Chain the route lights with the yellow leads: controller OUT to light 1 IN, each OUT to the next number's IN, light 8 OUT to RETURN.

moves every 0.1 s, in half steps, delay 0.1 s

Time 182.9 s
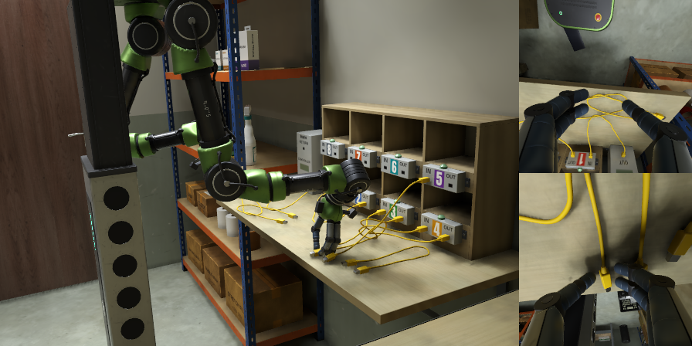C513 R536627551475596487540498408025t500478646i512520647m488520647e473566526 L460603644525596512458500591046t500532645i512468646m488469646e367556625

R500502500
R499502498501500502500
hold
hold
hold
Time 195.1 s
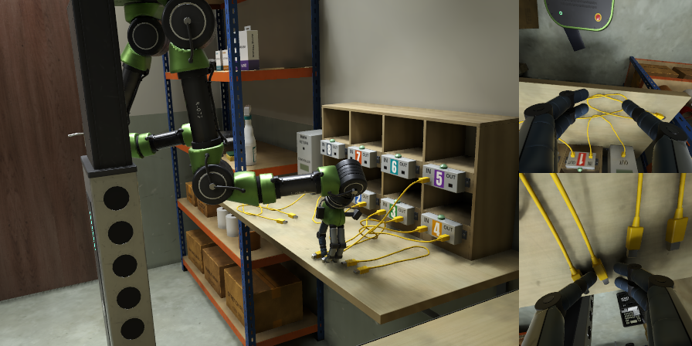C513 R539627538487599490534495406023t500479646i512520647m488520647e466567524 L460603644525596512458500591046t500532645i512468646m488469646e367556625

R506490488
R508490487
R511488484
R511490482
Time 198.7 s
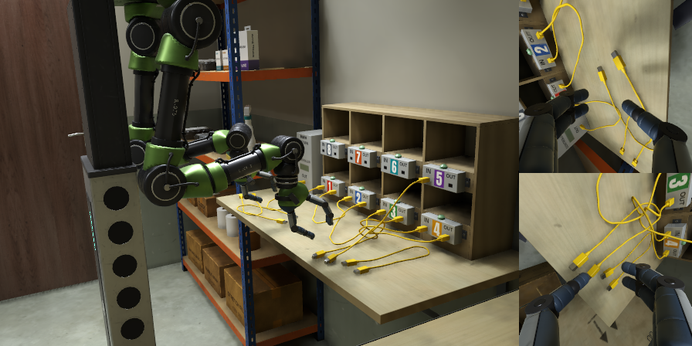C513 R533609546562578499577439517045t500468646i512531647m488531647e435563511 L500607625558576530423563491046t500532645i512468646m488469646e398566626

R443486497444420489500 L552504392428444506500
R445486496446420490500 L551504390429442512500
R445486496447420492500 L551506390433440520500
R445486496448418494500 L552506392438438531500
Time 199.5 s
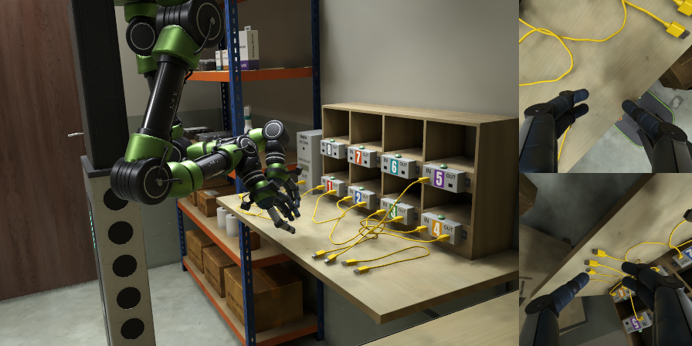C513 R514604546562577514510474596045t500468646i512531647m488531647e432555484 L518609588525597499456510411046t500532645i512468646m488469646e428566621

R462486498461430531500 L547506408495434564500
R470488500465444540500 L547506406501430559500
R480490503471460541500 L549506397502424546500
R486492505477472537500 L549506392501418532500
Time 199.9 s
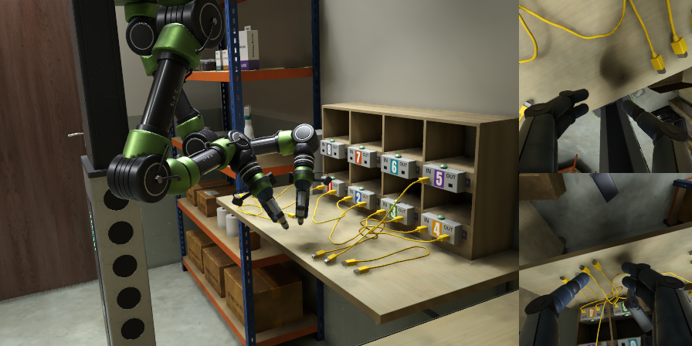C513 R507602545541590517469496595045t500468646i512531647m488531647e432553481 L525611572488599497493496400046t500532645i512468646m488469646e450559614

R492496503487484522500 L546510394499418516500
L543516404498424504500
L529530429501442502500
L517538455504462505500
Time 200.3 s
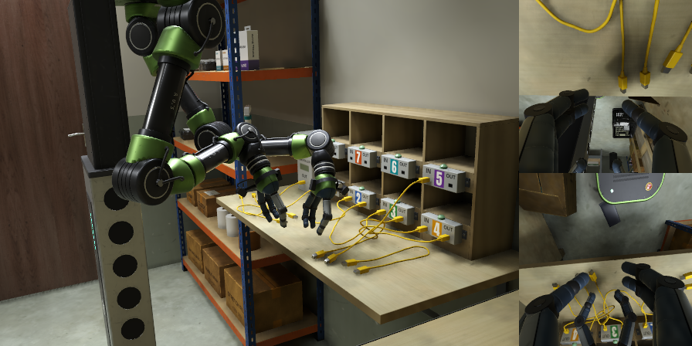C513 R506602546524596512458499591045t500468646i512531647m488531647e432556488 L533612555475596489535499406046t500532645i512468646m488469646e459554606

L506532481
L502518496501492502500
R497500502
hold
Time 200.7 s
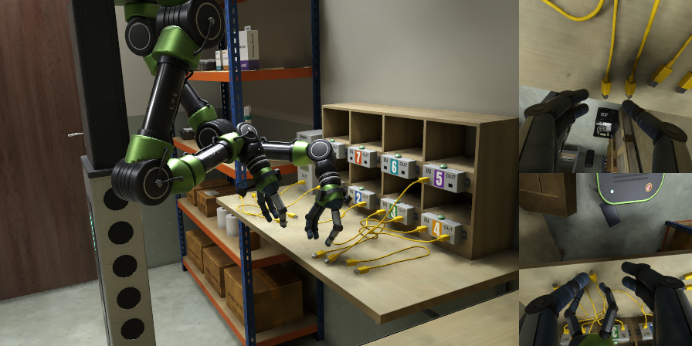C513 R506602545524596512458499591045t500468646i512531647m488531647e432556488 L536618547475596485554501416046t500532645i512468646m488469646e461552603

hold
hold
hold
hold
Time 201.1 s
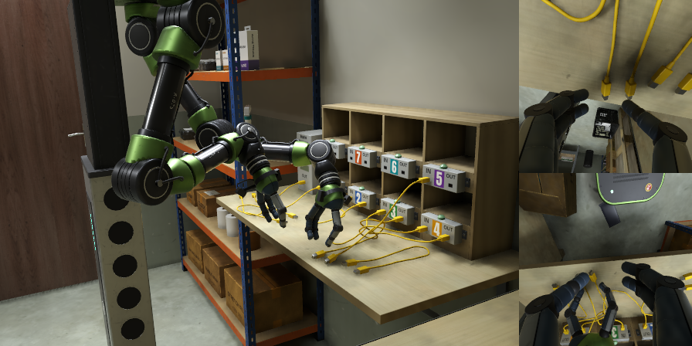C513 R505602546524596512458499591045t500468646i512531647m488531647e432556488 L536618547475596485555501416046t500532645i512468646m488469646e461552603

hold
hold
R497498502 L498498504
R495498504
hold
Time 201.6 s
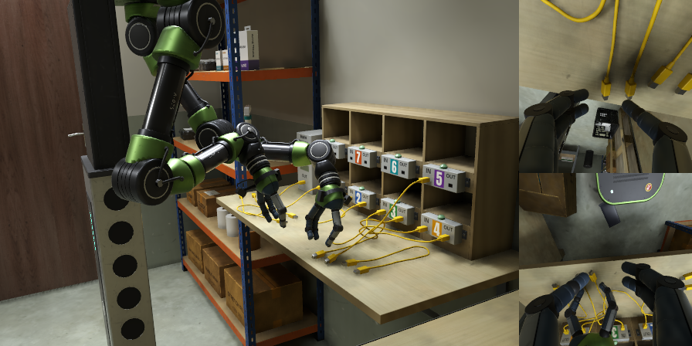C513 R505602546524596512458499591045t500468646i512531647m488531647e432556488 L536618548476596485555501416046t500532645i512468646m488469646e461552603

hold
hold
L498504501t500497500i500503500m500504500
L498508501t500490500i500511500m500511500
L498518501t500493499i500505499m500505499
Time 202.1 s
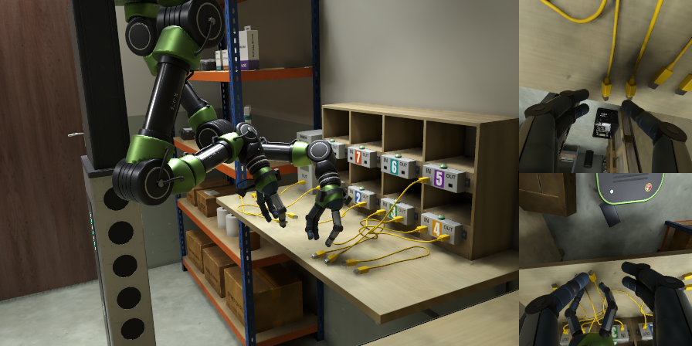C513 R505602546524596512458499591045t500468646i512531647m488531647e432556487 L536618548475596485555501416043t500530645i512470646m488471646e461552604

L500524503t500499500i500501500m500502500
L500530503500498500500t500497501i500504501m500504501
L500532503t500497501i500503501m500503501
L498532501i500504500m500504500
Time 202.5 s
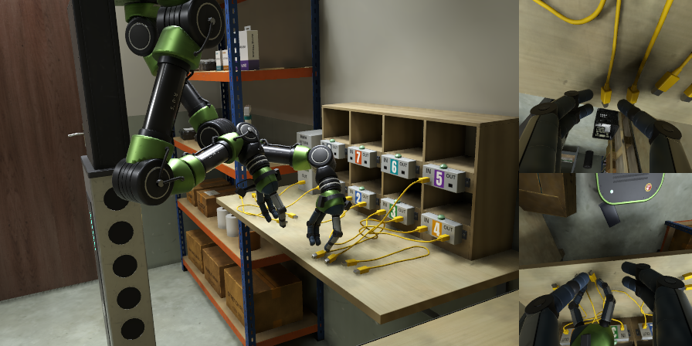C513 R505602546524596512458499591045t500468646i512531647m488531647e432556487 L537623548475596485555501417031t500525645i512476647m488477647e462551603

L497528502500500500500t500492497i500506498m500507498
L496518501t500482493i500514496m500515495
L498510501t500501500i500501500m500499500
L498504501t500506503i500497502
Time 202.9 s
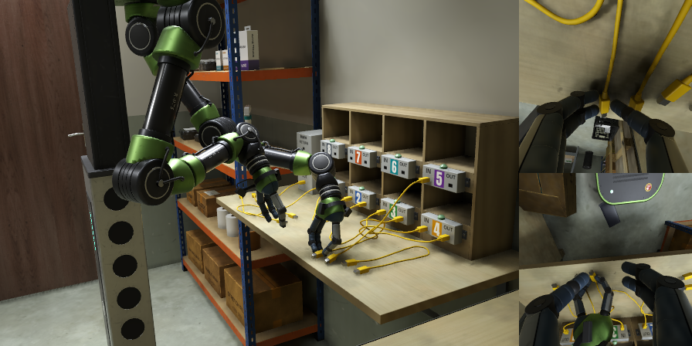C513 R505602546524596512458499591045t500468646i512531647m488531647e432556487 L536627548475596485555501417010t500512642i512485644m488487644e463550603

L498502501t500510504i500494502m500492502
Lm500497501
Lt500501500
Li500496501
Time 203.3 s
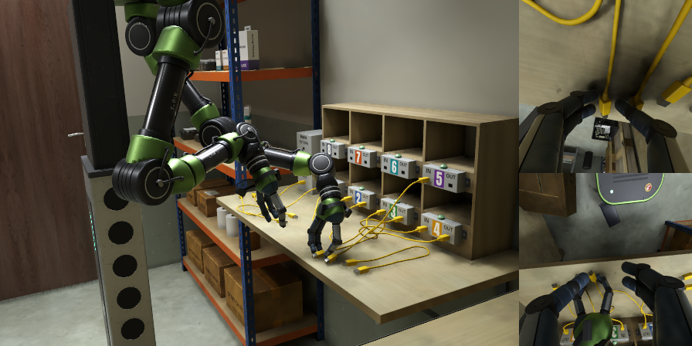C513 R505602546524596512458499591045t500468646i512531647m488531647e432556487 L537628548475596485555501417025t500522646i512482646m488479646e464550603

R498498501
Li500496502
Li500495502
hold
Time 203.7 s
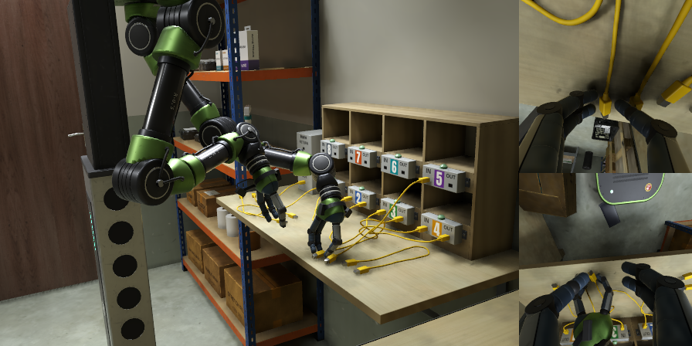C513 R505601546524596512458499591045t500468646i512531647m488531647e432556488 L537628548475596485555501417024t500521645i512481646m488479647e464550603

hold
Li500495502
Lt500495500i500502501m500505500
L496502501i500504500
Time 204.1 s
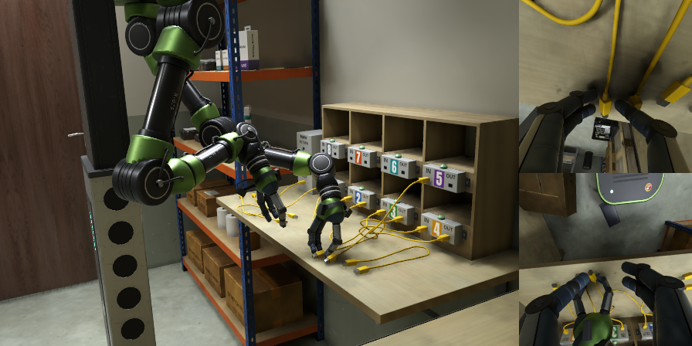C513 R505601546524596512458499591045t500468646i512531647m488531647e432556488 L537627548475596485555501417024t500521645i512481646m488480647e464550603

L493504500t500495500i500505500m500505500
Lt500495500i500505500m500505500
Lt500495500i500505500m500505500
Lt500495500i500505500m500505500
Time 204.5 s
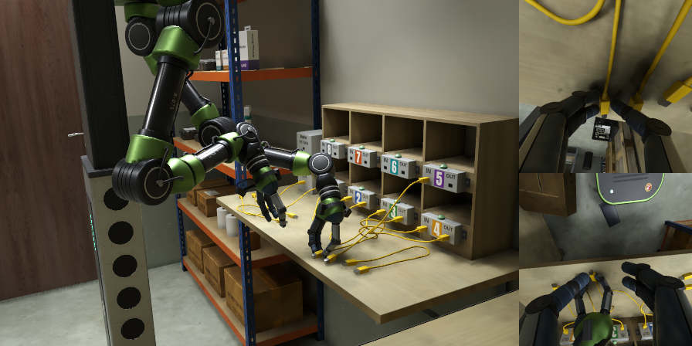C513 R505601546524596512458499591045t500468646i512531647m488531647e432556488 L536627548475596485555501417014t500516645i512483646m488485647e463550603

Lt500501500m500501500
Lt500501500i500505500
Lt500492497i500505498m500506497
Lt500480491i500512495m500515494
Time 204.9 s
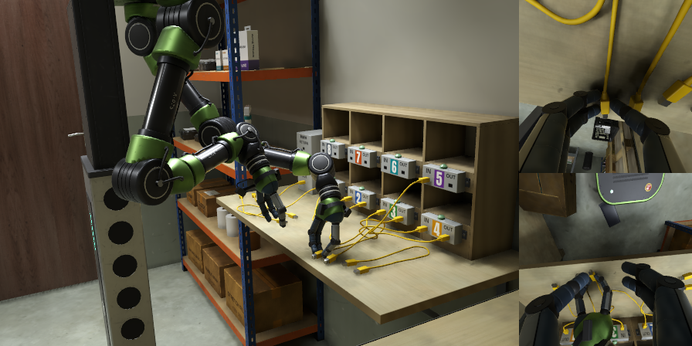C513 R505601546524596512458499591045t500468646i512531647m488531647e432556488 L536627548475596486555502417012t500515646i512485647m488487647e463550603

Lt500471483i500521490m500523489
Lt500472483i500523490m500525488
hold
hold
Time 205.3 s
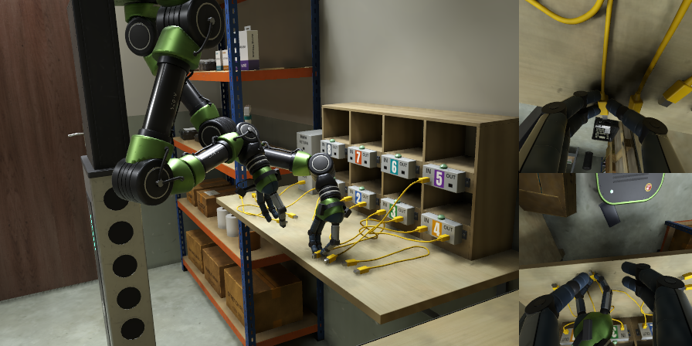C513 R505601546524596512458499591045t500468646i512531647m488531647e432556488 L536628548475596486555502417005t500509643i512486646m488487647e463550603

hold
hold
hold
hold
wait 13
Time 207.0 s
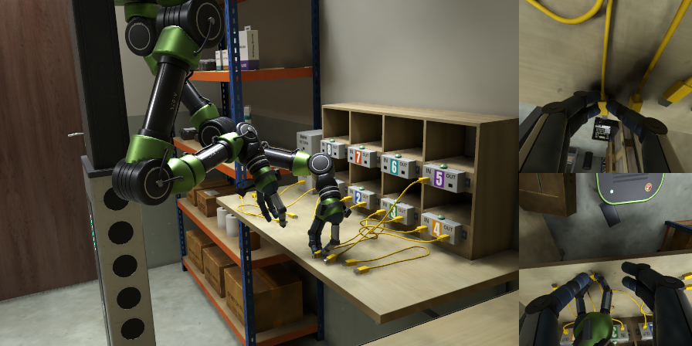C513 R505601546524596512458499591045t500468646i512531647m488531647e432556488 L536628548475596485555502417005t500509643i512486646m488487647e463550603

hold
hold
hold
hold
hold
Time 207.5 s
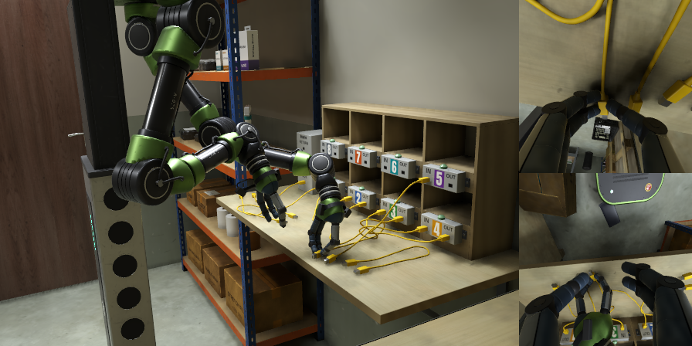C513 R505601546524596512458499591045t500468646i512531647m488531647e432556488 L536628548475596485555502417005t500509643i512486646m488487647e463550603

hold
hold
hold
hold
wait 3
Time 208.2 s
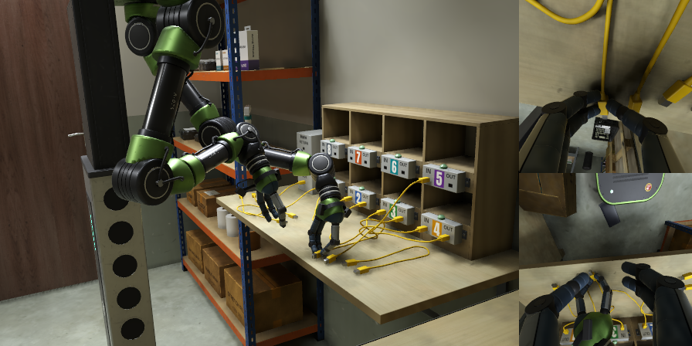C513 R505601546524596512458499591045t500468646i512531647m488531647e432556488 L536628548475596485555502417005t500509643i512486646m488487647e463550603

hold
hold
hold
hold
hold
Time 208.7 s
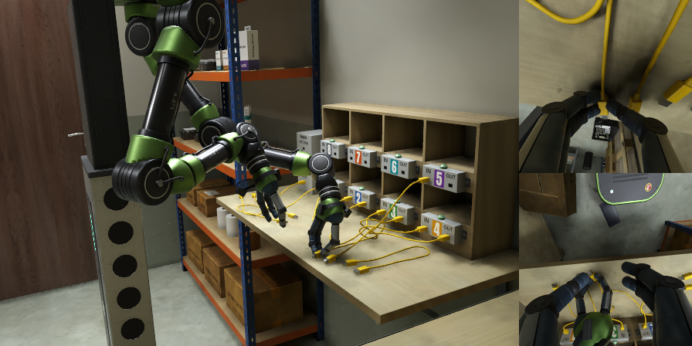C513 R505601546524596512458499591045t500468646i512531647m488531647e432556488 L536628548475596485555502417005t500509643i512486646m488487647e463550603

hold
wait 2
L497478500
L497452502498502501500
L500424510498518501500t500476487i500521491m500524489
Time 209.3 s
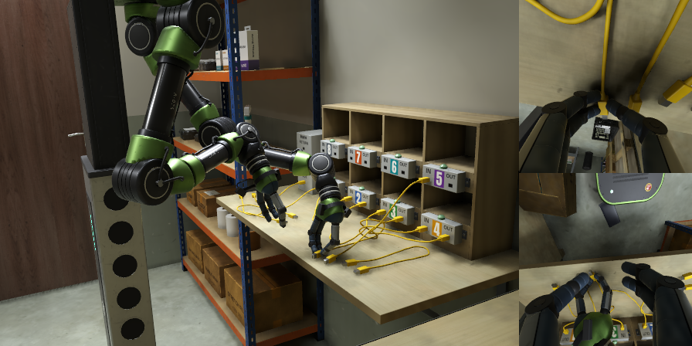C513 R505601546524596512458499591045t500468646i512531647m488531647e432556488 L536628548475596485555502417005t500509643i512486646m488487647e463550603

L498416521500538500500t500482491i500516493m500519492
L501422532499562498500t500479489i500518492m500521490
L504434539495580496500t500477487i500521491m500524489
L512446546490592493500t500474484i500523489m500526487
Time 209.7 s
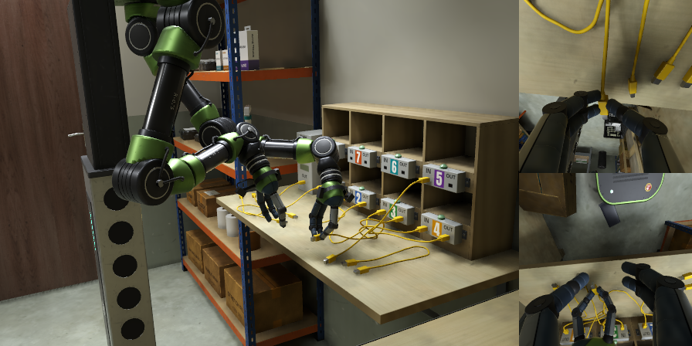C513 R505601546524596512458499591045t500468646i512531647m488531647e432556488 L536615551474596490540501408006t500509643i512486646m488487647e464550604

L518452551484596489500
L520458555480594483500
L524460557479592475500
L522464553488586464500
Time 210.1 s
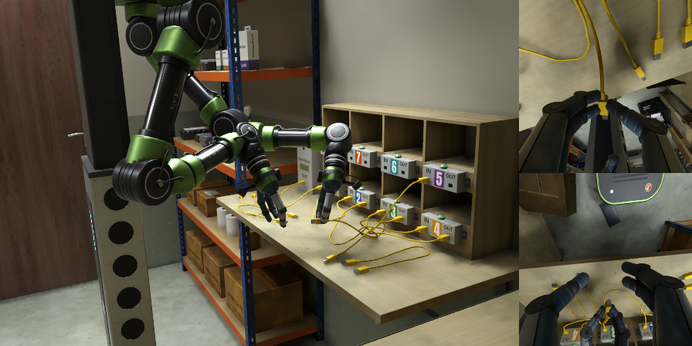C513 R506602546524596512458499591045t500468646i512531647m488531647e432556488 L539606559476597497486493401005t500509643i512486646m488487647e473543604

L520466550502578452500
L515470544513568441500
L514472542522560432500
L512474541524554425500
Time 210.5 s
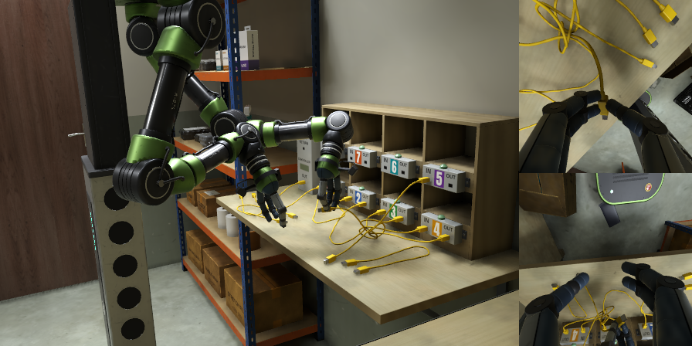C513 R505601546524596512458499591045t500468646i512531647m488531647e432556487 L544601568502600500441501419005t500509643i512486646m488487647e471546607

L514474542526550421500
L515476541528548420500
L518478541531546417500
L521480539534546421500
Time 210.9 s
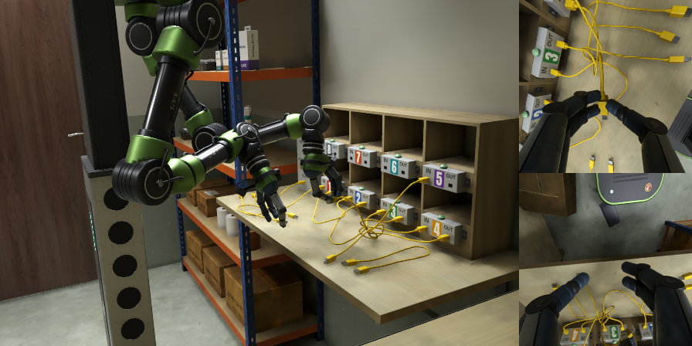C513 R505601546524596512458499591045t500468646i512531647m488531647e432556488 L548596575547588506429542443005t500509643i512486646m488487647e455557609

L524480537536546421500
L528480534540550426500
L532482533542554429500
L537482533540560433500
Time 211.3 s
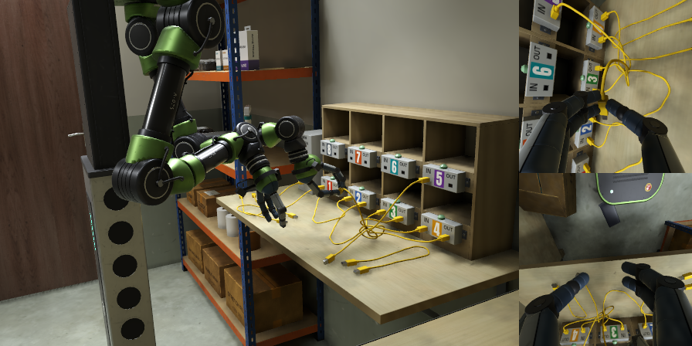C513 R505601546524596512458499591045t500468646i512531647m488531647e432556488 L553593581579561503443576470005t500509643i512486646m488487647e438564614

L541482532537566438500
L545484531528572444500
L548484532519578449500
L549484533503580450500
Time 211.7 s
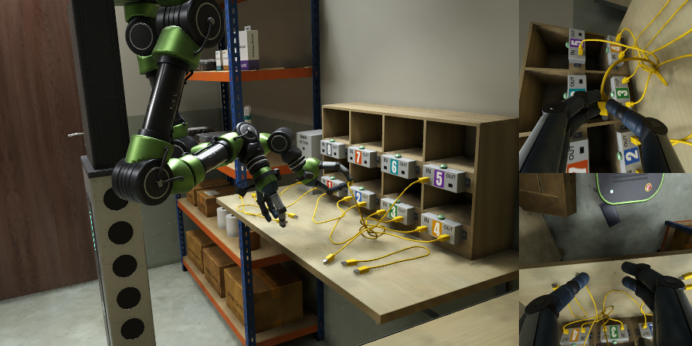C513 R505601546524596512458499591045t500468646i512531647m488531647e432556488 L561588586594525476476597509005t500508643i512486646m488487647e430566619

L553482535490580453500
L558484539479572458500
L565484541475560466500
L562486541479540478500
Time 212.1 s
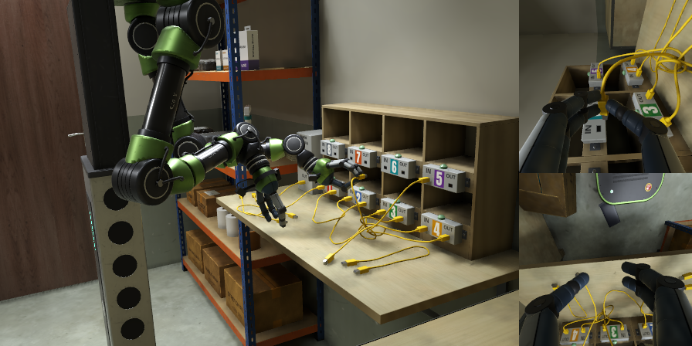C513 R505601546524596512458499591045t500468646i512531647m488531647e432556488 L569586589579503439505599512005t500508643i512486646m488487647e440563624

L556488536489520488500t500476486i500521490m500524488
L537492523t500479489i500519492m500522490
Lt500483491i500516493m500519491
hold
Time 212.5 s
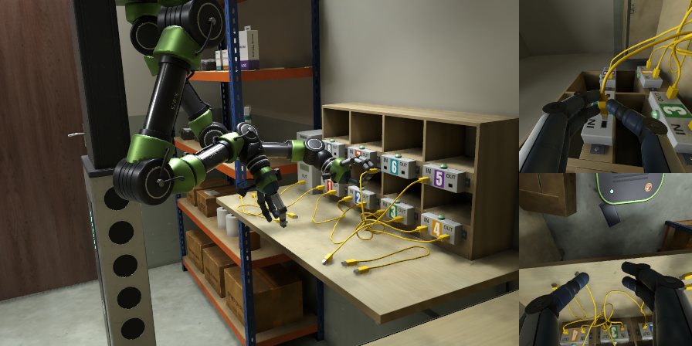C513 R506602546524596512458499591045t500468646i512531647m488531647e432556487 L580584596563486424519598498005t500509643i512486646m488487647e457556629

hold
hold
hold
hold
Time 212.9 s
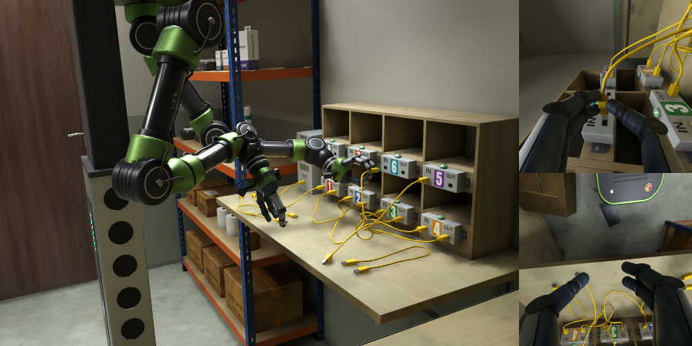C513 R505601546524596512458499591045t500468646i512531647m488531647e432556487 L581584596563487424519598499006t500509643i512486646m488487647e458556629

hold
hold
hold
hold
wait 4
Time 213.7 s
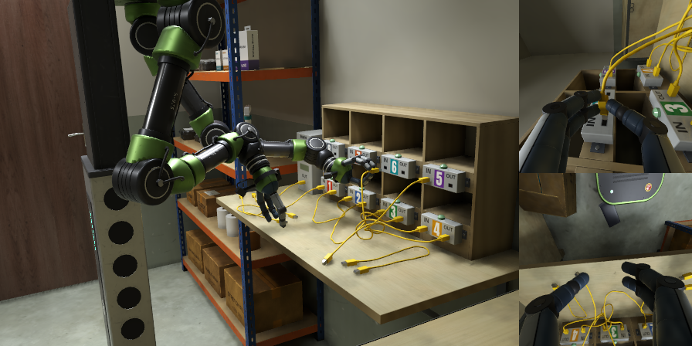C513 R505601546524596512458499591045t500468646i512531647m488531647e432556487 L581584596563487424519598499006t500509643i512486646m488486647e458556629

hold
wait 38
L498498501499502498500
L505496504495504496500
L510494507491506494500
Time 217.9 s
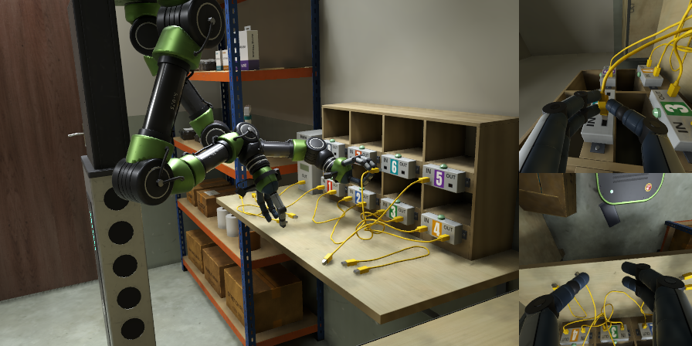C513 R505601546524596512458499591045t500468646i512531647m488531647e432556487 L581584596563487424519598499006t500509643i512486646m488486647e458556629

L514496509491504494500
L514496509
L513498508
L513496508
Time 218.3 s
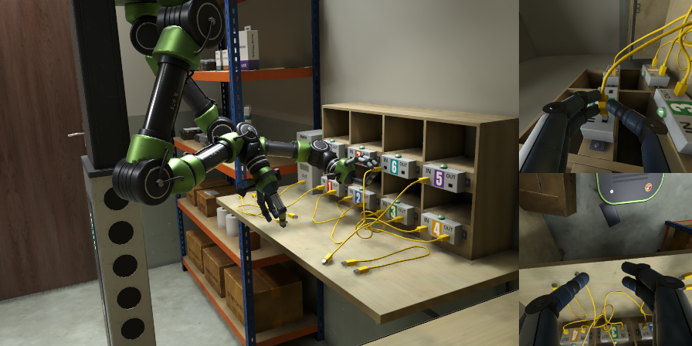C513 R505601546524596512458499591045t500468646i512531647m488531647e432556487 L584583597561481423522597493006t500509643i512486646m488486647e463553630

L510498507
L509496506
hold
L502498503t500480489i500518492m500522490
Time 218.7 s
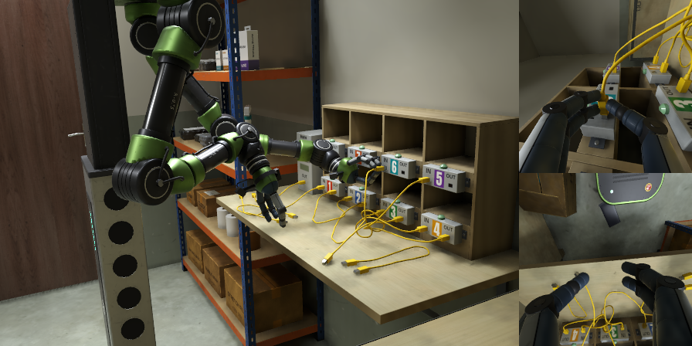C513 R505601546524596512458499591045t500468646i512531647m488531647e432556487 L586583598561481423522597493006t500509643i512486646m488486647e466551631

Lt500477487i500521490m500524488
Lt500475485i500523489m500526487
hold
L501498504
L504498505
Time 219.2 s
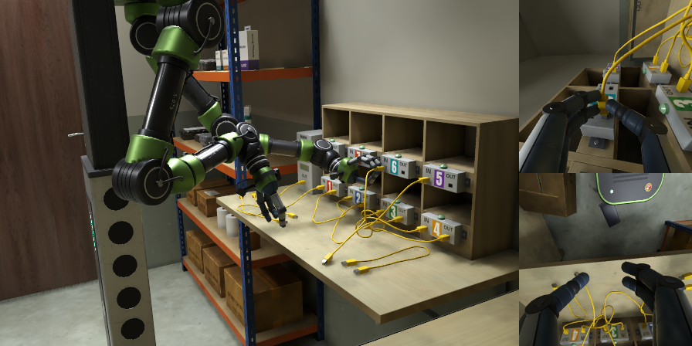C513 R505601546524596512458499591045t500468646i512531647m488531647e432556488 L586583598561481423522597493005t500508643i512486646m488486647e467550631

L508498507
L512496509
L514496509
L514496509
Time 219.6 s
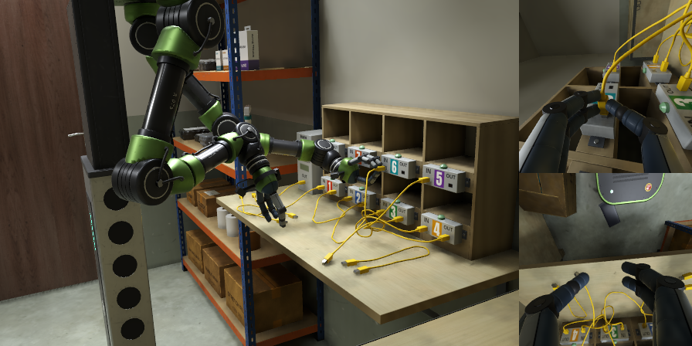C513 R505601546524596512458499591045t500468646i512531647m488531647e432556488 L587583598560481422522597493005t500508643i512486646m488486647e468549631

L516496511
L516496511
R501500502498500501500
hold
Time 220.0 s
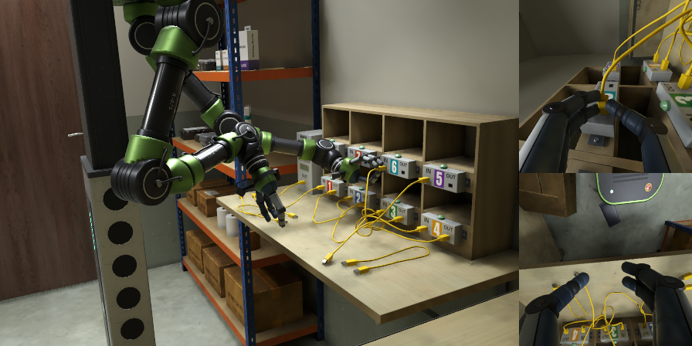C513 R505601546524596512458499591045t500468646i512531647m488531647e432556488 L588583599560481422522597493005t500508643i512486646m488486647e470547632

hold
hold
R502500503506506488500 L501496504t500479488i500520491m500523489
R506500505515514477500 L493496500t500496497i500506496m500507495
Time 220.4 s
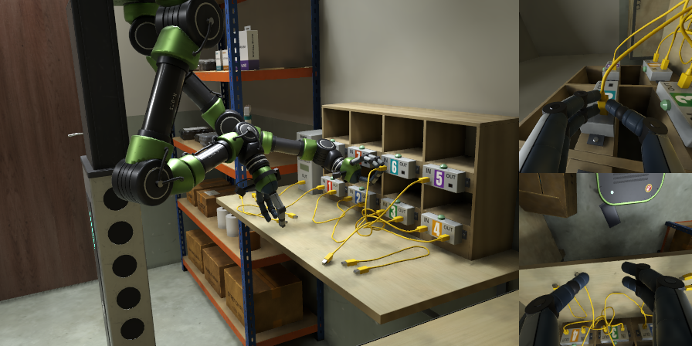C513 R505601546524597511458500591045t500468646i512531647m488531647e432556488 L588583599560481422522597494005t500508643i512486646m488486647e471547632

R510504507526526461500 Lt500516502i500489500m500489499
R516506511534538455500 L493498500t500523503i500483501m500483500
R522508516542556462500 L491498502t500525503i500481501m500481500
R532508523548570477500 L488500501t500513501i500490500m500489500
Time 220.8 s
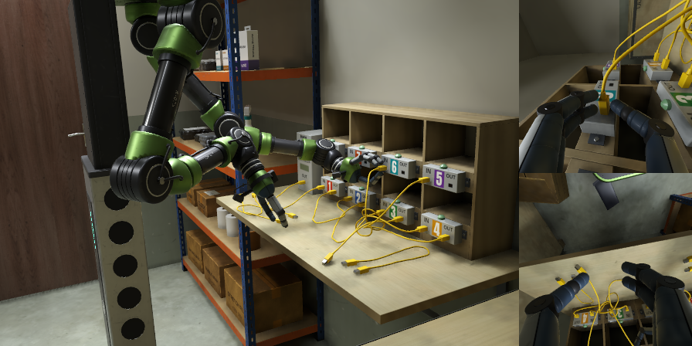C513 R507602547539591517467497594045t500468646i512531647m488531647e434553480 L588583599561481423522597494016t500516643i512482646m488482646e469549632

R541508529552578494500 L483500507t500504500i500497500m500496500
R547508530555580504500 L477500517t500499500
R550508530557578513500 L469498525m500501500
R551508532557576517500 L465490526
